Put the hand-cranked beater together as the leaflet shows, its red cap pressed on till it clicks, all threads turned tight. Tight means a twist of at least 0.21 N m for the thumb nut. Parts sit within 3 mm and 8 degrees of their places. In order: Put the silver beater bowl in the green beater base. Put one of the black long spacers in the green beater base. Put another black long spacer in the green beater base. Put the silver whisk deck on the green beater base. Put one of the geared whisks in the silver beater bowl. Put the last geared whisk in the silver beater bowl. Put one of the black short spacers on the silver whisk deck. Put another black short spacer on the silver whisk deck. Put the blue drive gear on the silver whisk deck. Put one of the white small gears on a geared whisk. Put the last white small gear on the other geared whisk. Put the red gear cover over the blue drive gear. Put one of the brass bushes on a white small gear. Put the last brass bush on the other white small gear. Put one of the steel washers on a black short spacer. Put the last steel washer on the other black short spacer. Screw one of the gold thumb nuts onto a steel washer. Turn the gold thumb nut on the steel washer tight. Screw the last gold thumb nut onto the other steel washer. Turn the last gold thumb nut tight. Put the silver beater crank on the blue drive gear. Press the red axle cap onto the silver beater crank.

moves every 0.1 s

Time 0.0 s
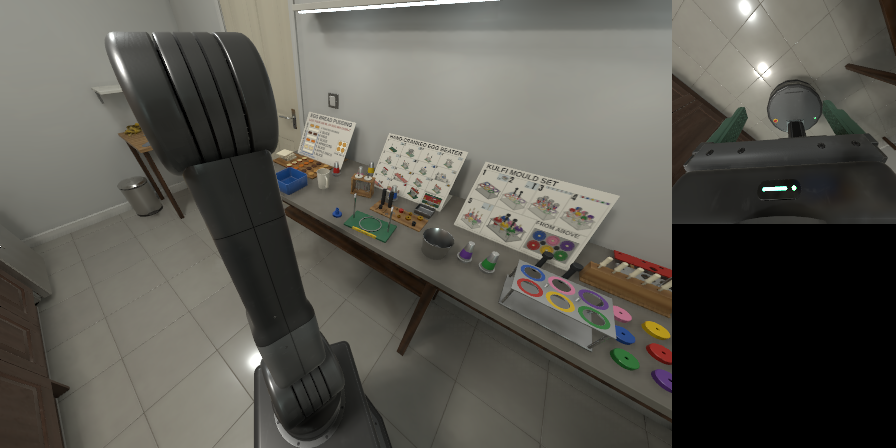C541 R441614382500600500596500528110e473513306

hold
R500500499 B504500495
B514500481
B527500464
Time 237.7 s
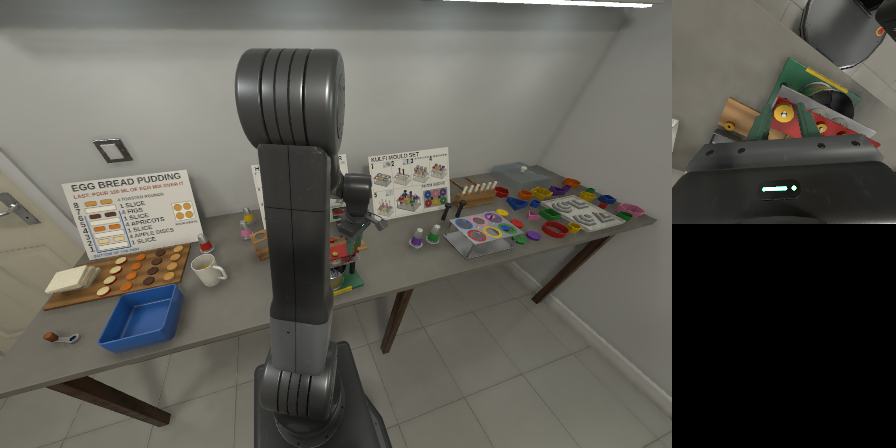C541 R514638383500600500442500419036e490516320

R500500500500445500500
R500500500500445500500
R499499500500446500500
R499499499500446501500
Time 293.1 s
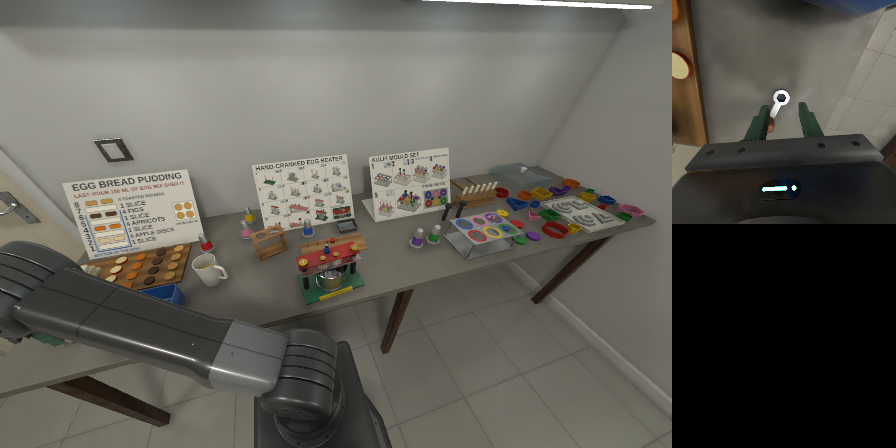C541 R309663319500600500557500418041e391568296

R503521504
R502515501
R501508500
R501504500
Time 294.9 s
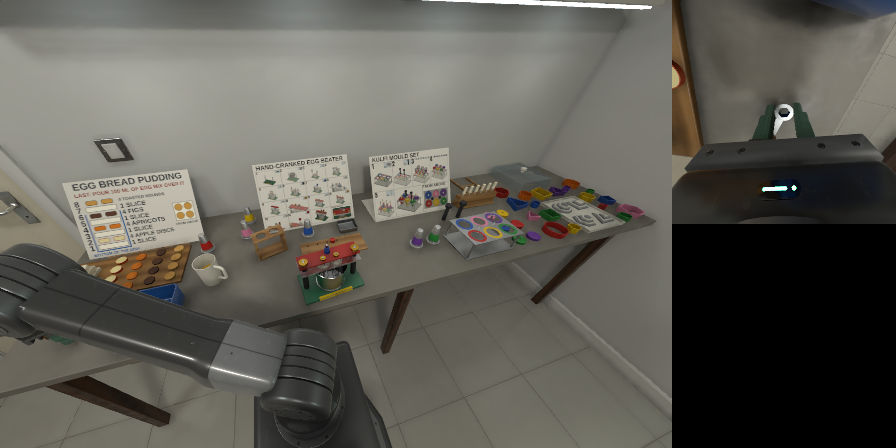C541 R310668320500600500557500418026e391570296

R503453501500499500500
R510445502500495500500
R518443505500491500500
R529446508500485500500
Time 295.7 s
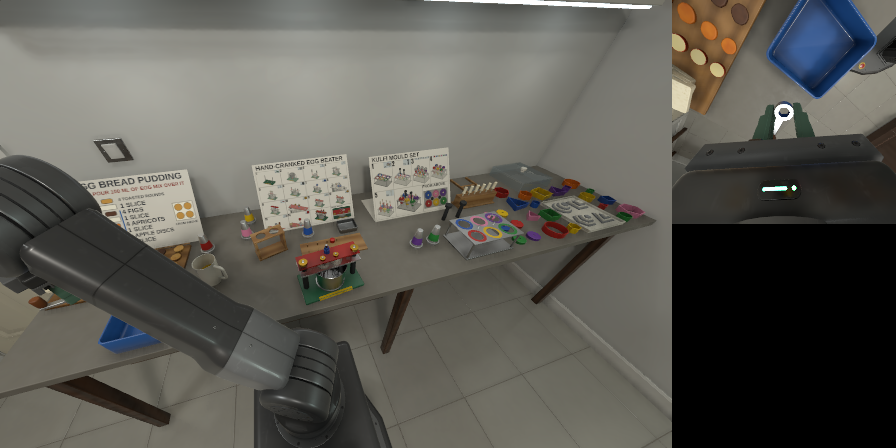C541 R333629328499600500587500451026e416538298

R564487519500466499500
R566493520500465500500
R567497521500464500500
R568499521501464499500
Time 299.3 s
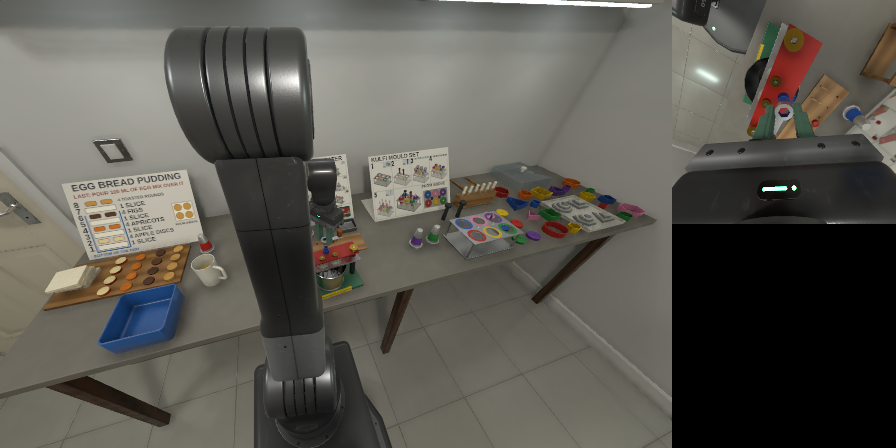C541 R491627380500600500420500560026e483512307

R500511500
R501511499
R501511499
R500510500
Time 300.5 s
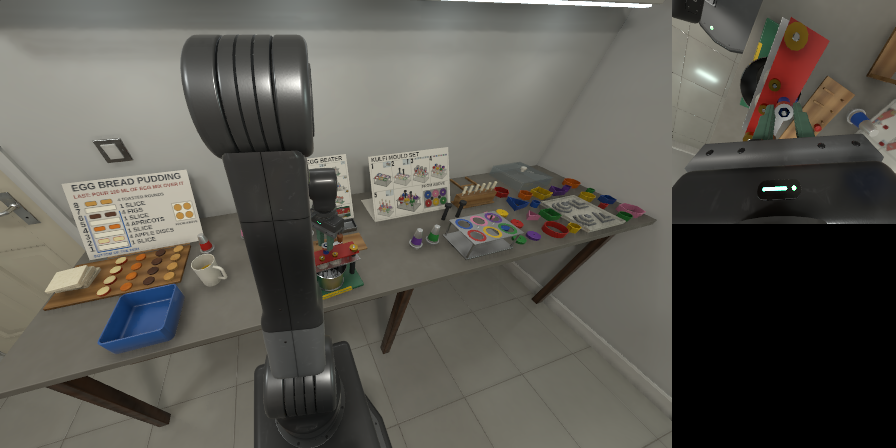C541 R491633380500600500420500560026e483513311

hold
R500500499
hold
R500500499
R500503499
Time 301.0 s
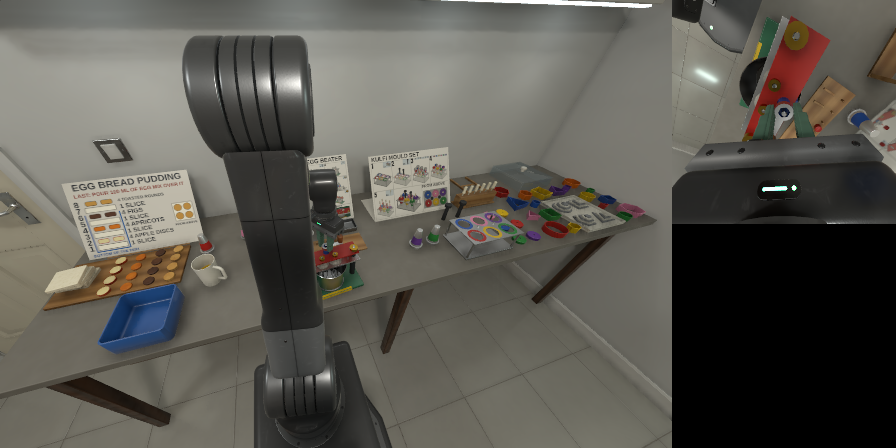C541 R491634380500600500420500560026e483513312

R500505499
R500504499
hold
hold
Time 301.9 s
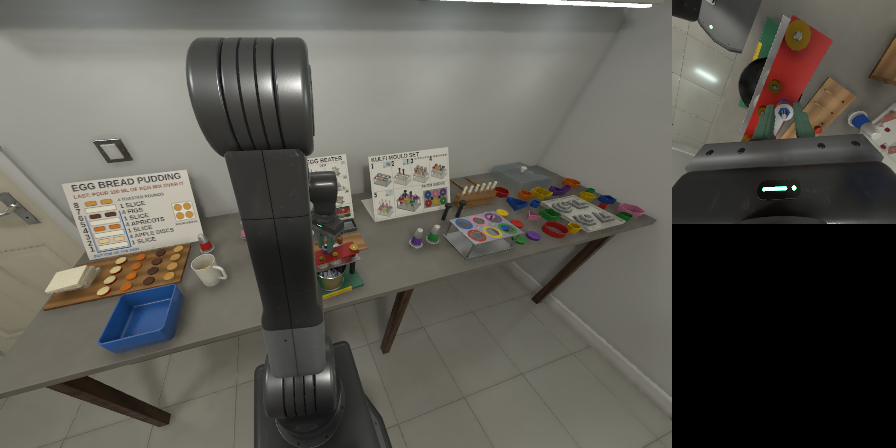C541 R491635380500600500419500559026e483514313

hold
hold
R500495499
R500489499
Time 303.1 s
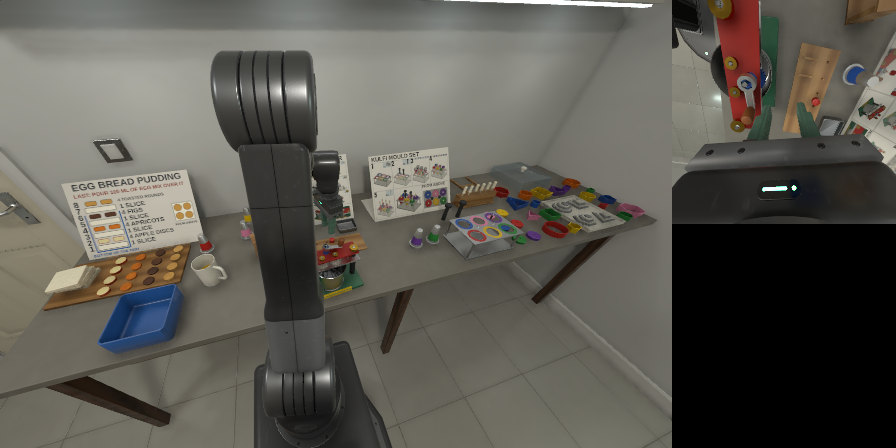C541 R492628398499600500450500586036e483517323

R502505528500519499500
R502508527500518500500
R503511527500518500500
R503515527501518500500
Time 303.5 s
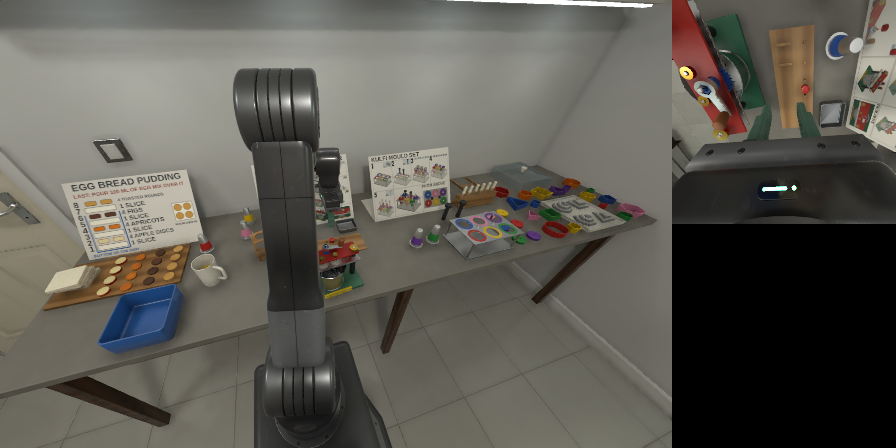C541 R493631409500600500473500596036e482522334

R503522526501518500500
R502530525500517500500
R501536521500514500500
R501540514501510500500
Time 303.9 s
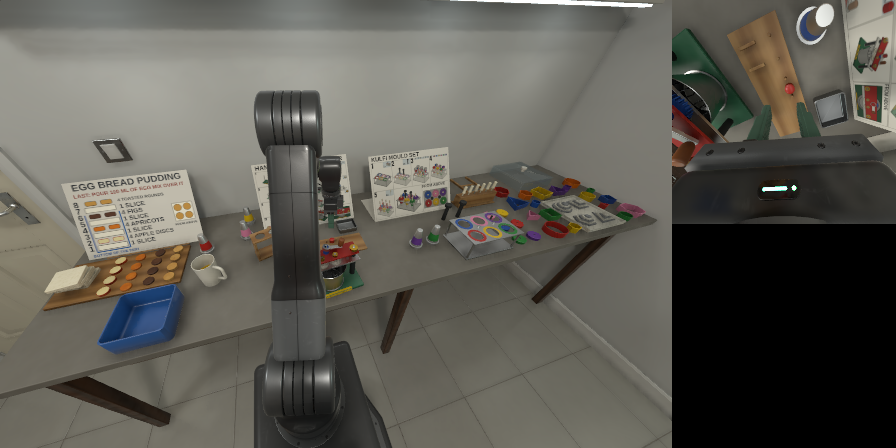C541 R494645421500600499501501600036e482530349

R501535507501506500500
R500525502
R500514500
hold
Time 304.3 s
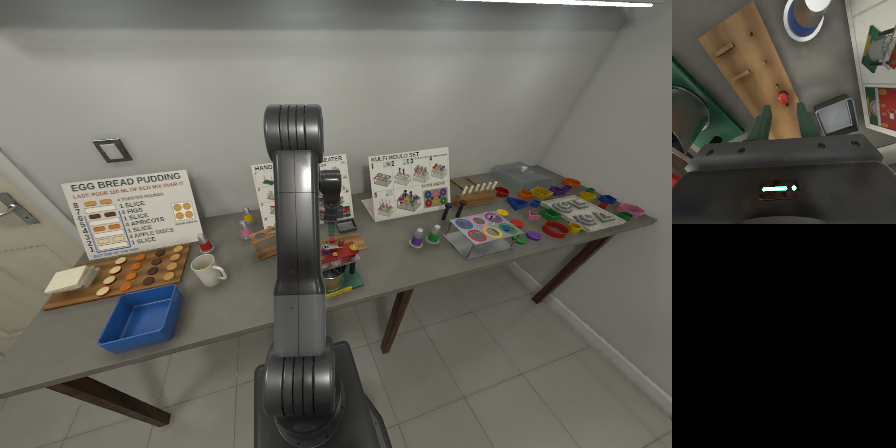C541 R494656424500600500506500600036e482536356

R500500499
hold
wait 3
R500499498
hold
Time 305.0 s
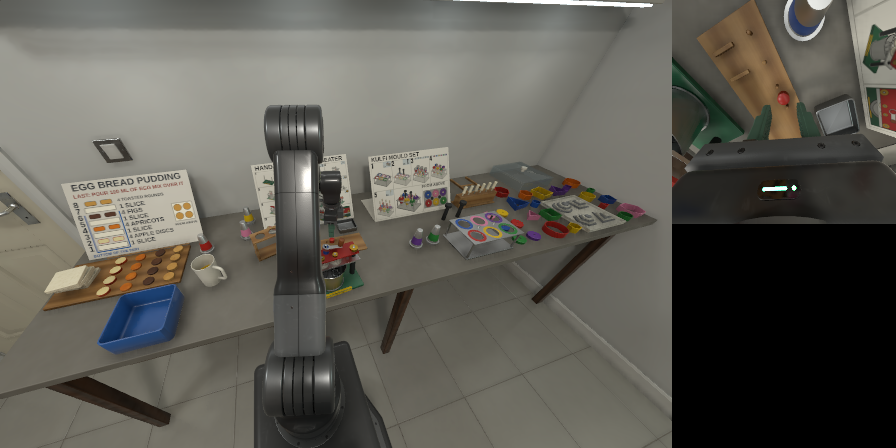C541 R494657423500600500506500600036e482536356

hold
hold
R499505499
R499511499
R499518498
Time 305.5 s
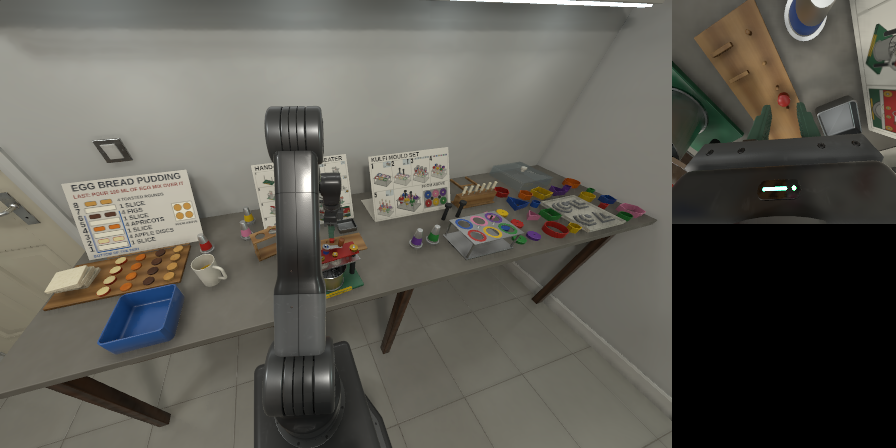C541 R494659424500600500506500600036e482537357

R499521498
R499518499
R500513499
R500508499
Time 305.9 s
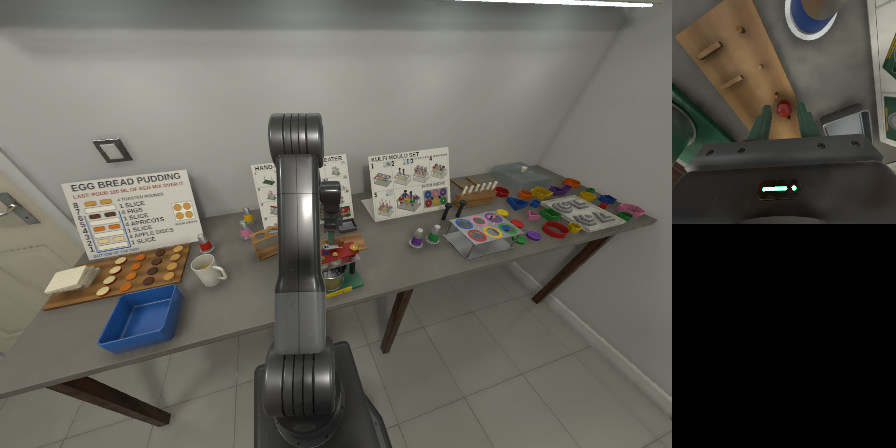C541 R494667423500600500506500600036e481541361

R500505498
hold
hold
R499499499500500500464
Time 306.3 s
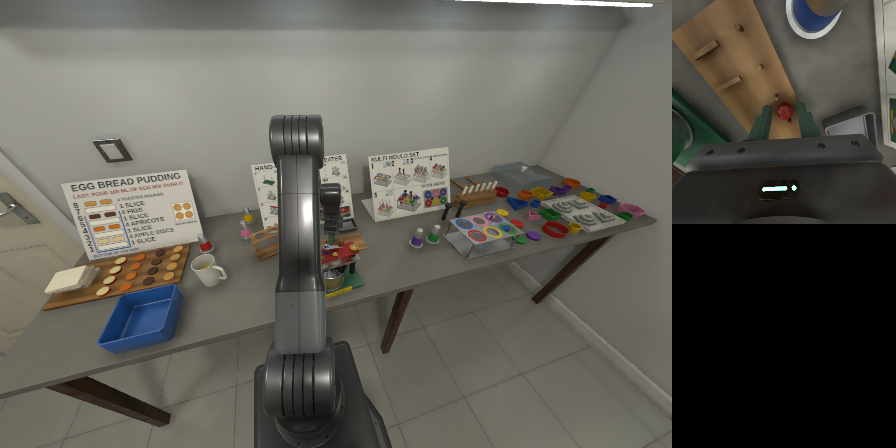C541 R494669423500600500506500600036e481542362

hold
R500500500
hold
R500500499
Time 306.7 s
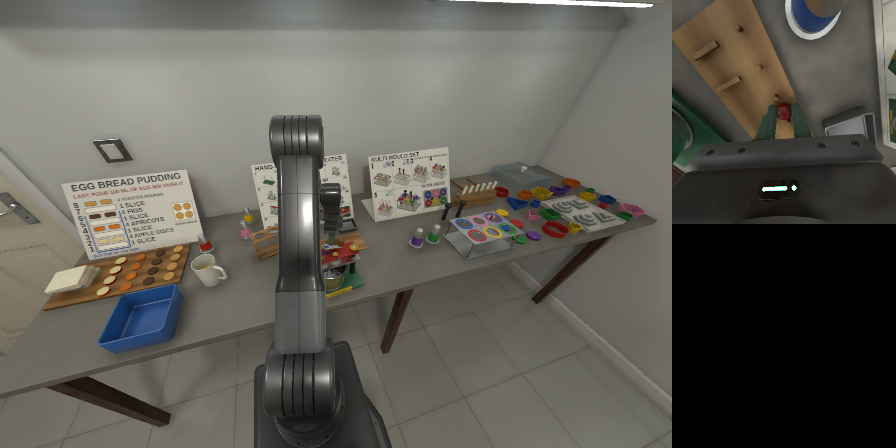C541 R494669423500600500506500600021e481542362

hold
hold
R500493499
R500483499
R500469498
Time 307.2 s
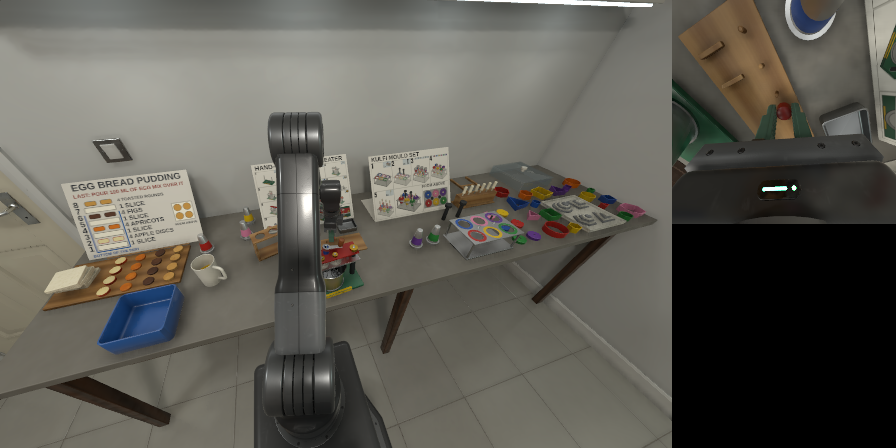C541 R494664423500600500506500600021e481540360

R499457497
R499450493
R499449488
R498451481
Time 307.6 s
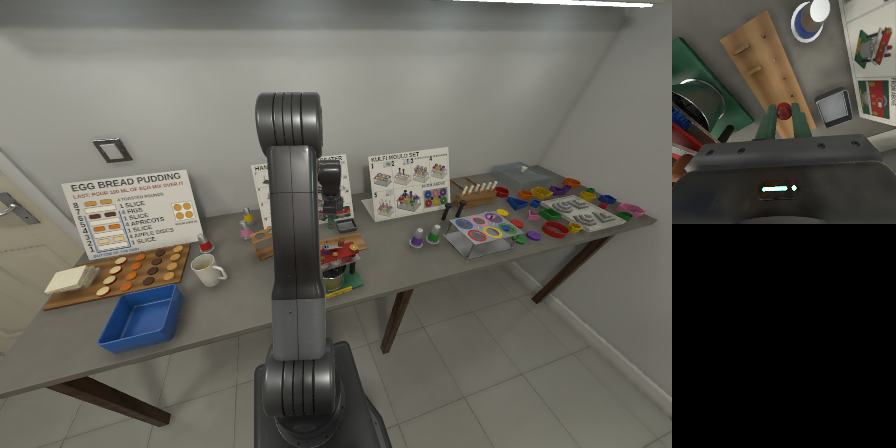C541 R494643420500600500506500600021e482530348

R497454474
R496461465
R496469457
R495478452
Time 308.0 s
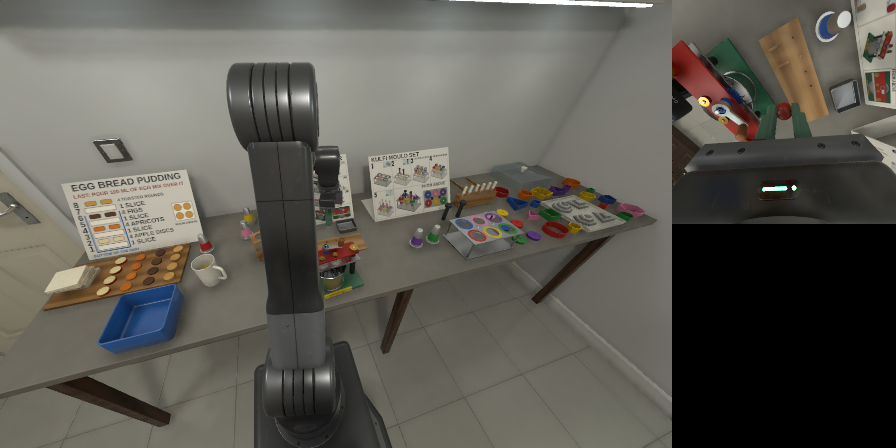C541 R493629406500600500506500600021e482519329

R495485449
R495493450
R496498453
R497501465
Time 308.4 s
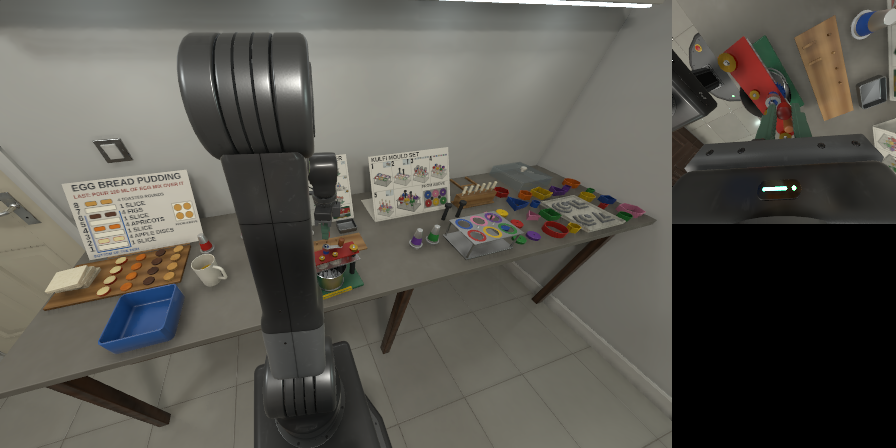C541 R491625385500600500506500600021e483513310

R498503479
R499503491
hold
hold
hold
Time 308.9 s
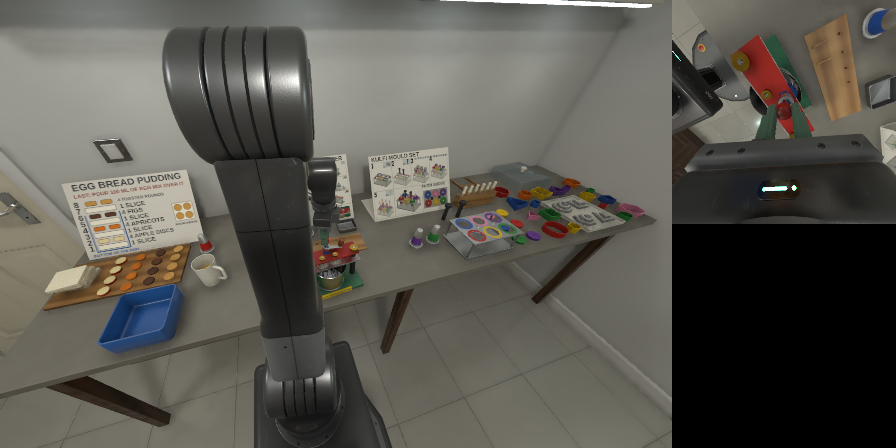C541 R491626380500600500506500600021e483512306

hold
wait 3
R500504501
R499508501
R499510501
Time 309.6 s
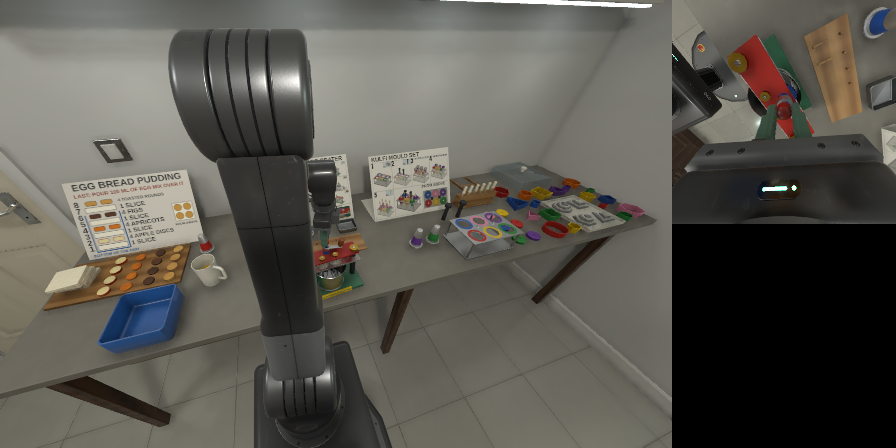C541 R491628380500600500506500600021e483512307

R500509500
R500506499
hold
hold
hold
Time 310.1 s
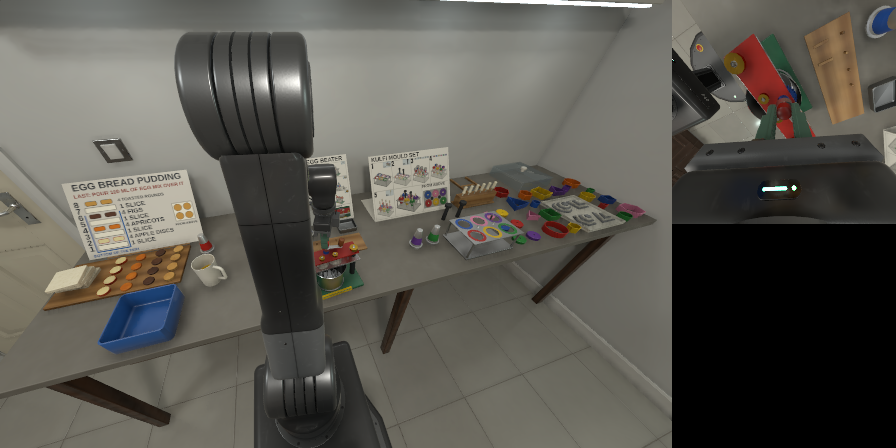C541 R491630380500600500506500600021e483513309

R500502499
R500505499
R500507499
R499507500
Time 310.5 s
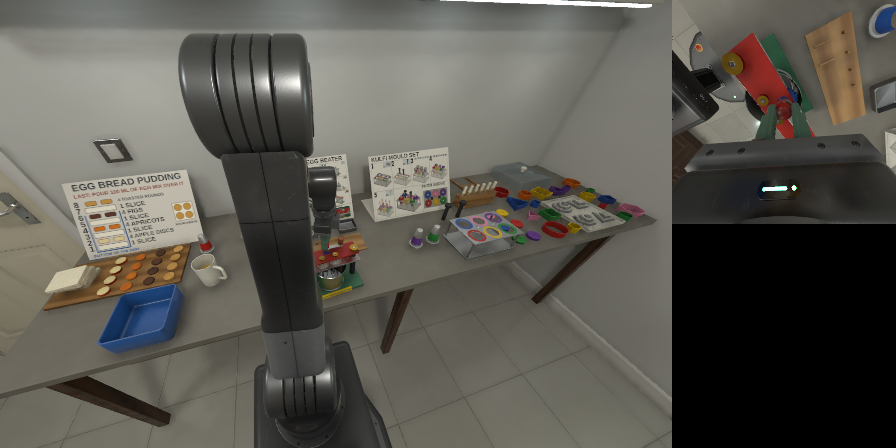C541 R491632380500600500506500600021e483513311

hold
R499504499
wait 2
R499502499
R499501499
R499499499
R499497499
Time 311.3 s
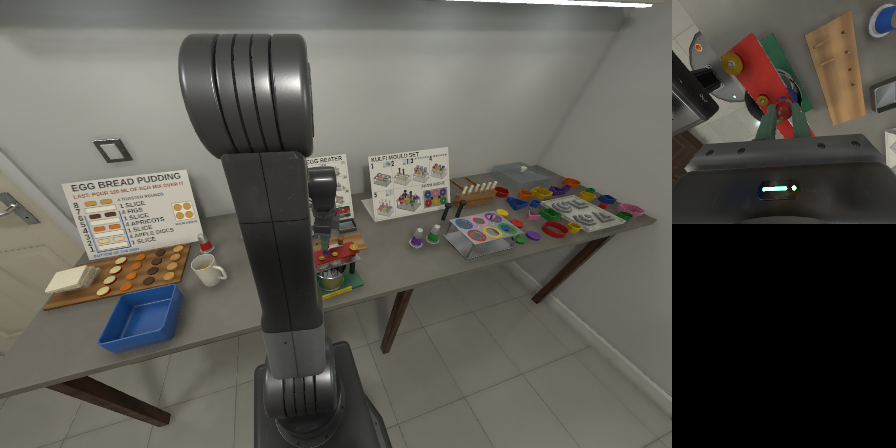C541 R491632380500600500506500600021e483513310

hold
hold
R500499499
hold
hold
hold
R499499499500500500515
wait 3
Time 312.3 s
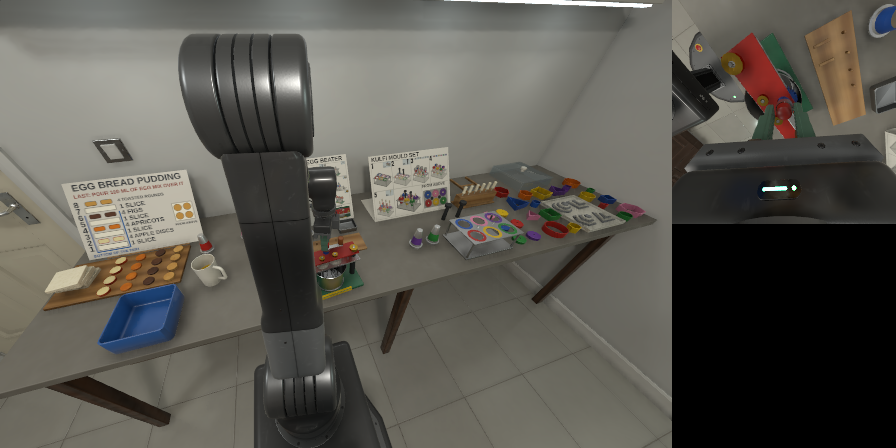C541 R491632380500600500506500600036e483513310

hold
hold
R500498499
R500492499
R500483500
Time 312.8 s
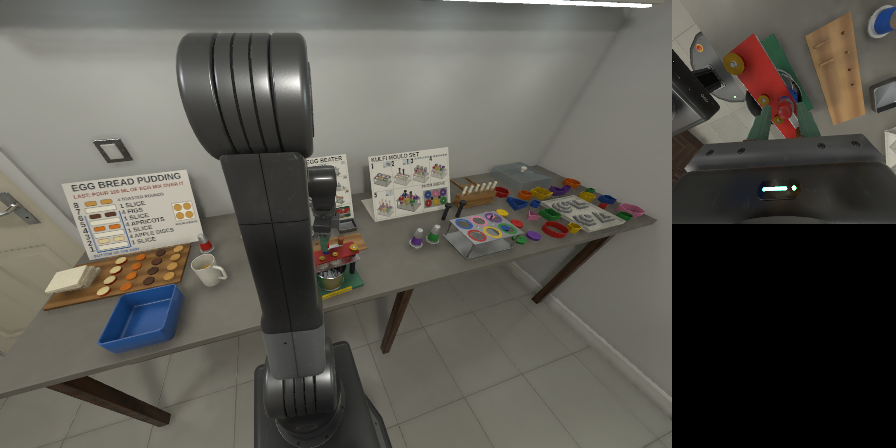C541 R491631380500600500506500600036e483513309

R500473500
R500467498500500500530
R501464494
R503464489
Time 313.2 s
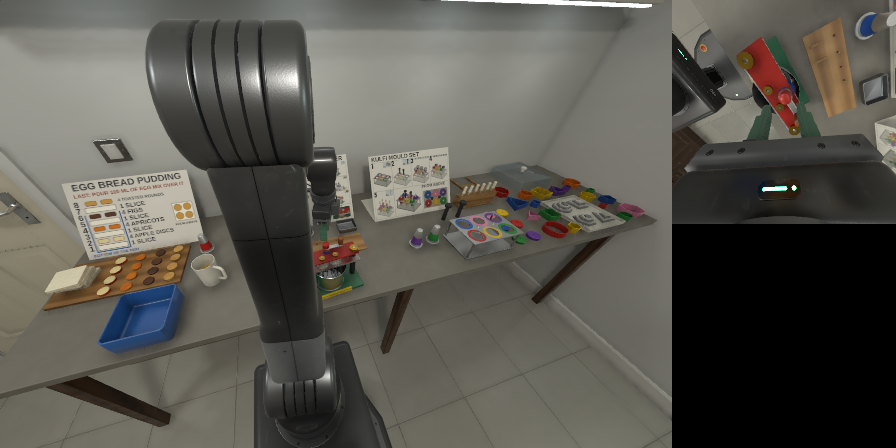C541 R491617379500600500506500600036e484511300

R504467485
R504472485
R503480489
R502489493
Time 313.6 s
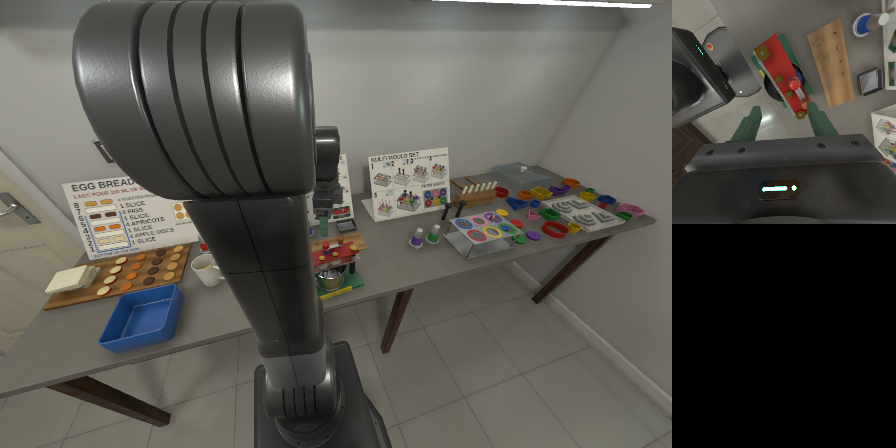C541 R492605374500600500506500600066e485510289

R501496497
hold
hold
hold
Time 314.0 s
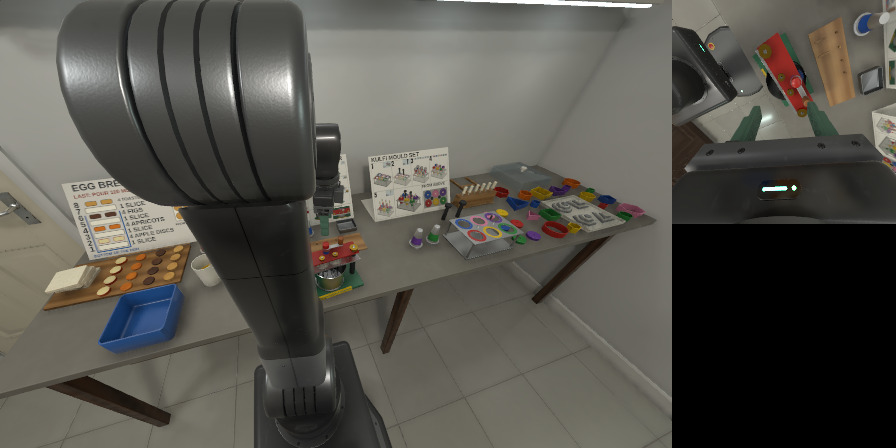C541 R493604373500600500506500600066e486510288

hold
hold
hold
hold
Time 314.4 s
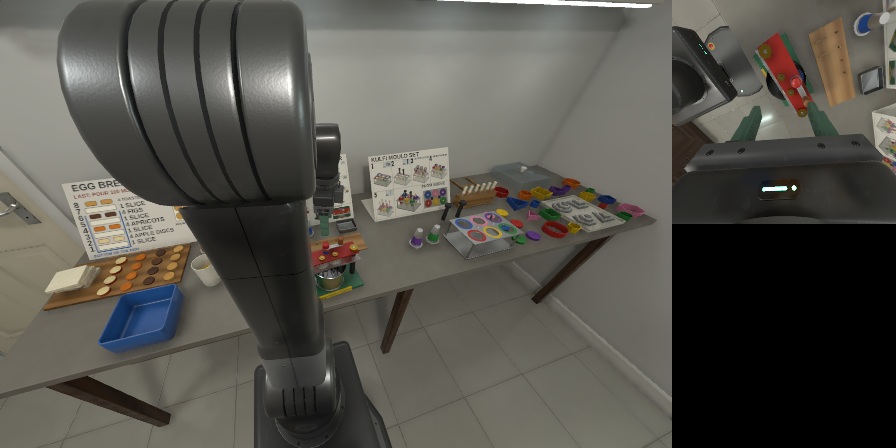C541 R493604373500600500506500600066e485510288

hold
hold
hold
hold
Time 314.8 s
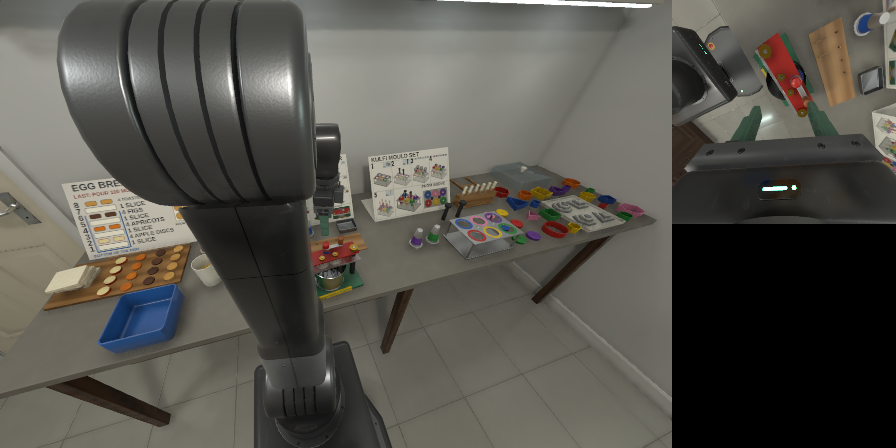C541 R493604373500600500506500600066e485510288

done
